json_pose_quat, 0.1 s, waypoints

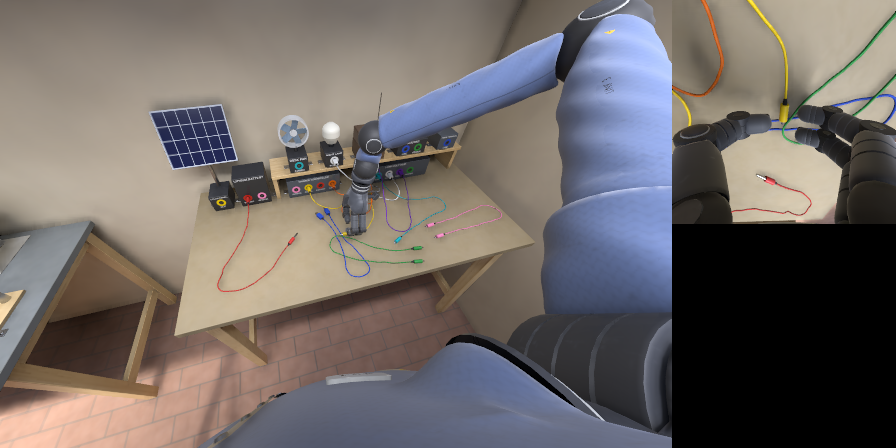R 661 -219 894, -5 18 -98, -100 -2 5, 29, tips 0 -26 159, 15 25 161, -15 25 160. Base. Head -15 49. Camera 132 -26 1562, 63 -17 -76, -26 -97 0
{"arm": {"position": [0.661, -0.219, 0.894], "rotation": [0.044, -0.709, 0.699, 0.082], "gripper": 0.029, "thumb": [0.000, -0.026, 0.159], "index": [0.015, 0.025, 0.161], "middle": [-0.015, 0.025, 0.160]}, "base": [0.000, 0.000, 0.000], "head": [-0.260, 0.856]}

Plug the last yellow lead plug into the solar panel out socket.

{"arm": {"position": [0.658, -0.218, 0.872], "gripper": 0.019, "thumb": [0.000, -0.021, 0.159], "index": [0.015, 0.019, 0.161], "middle": [-0.015, 0.020, 0.160]}, "head": [-0.251, 0.855]}
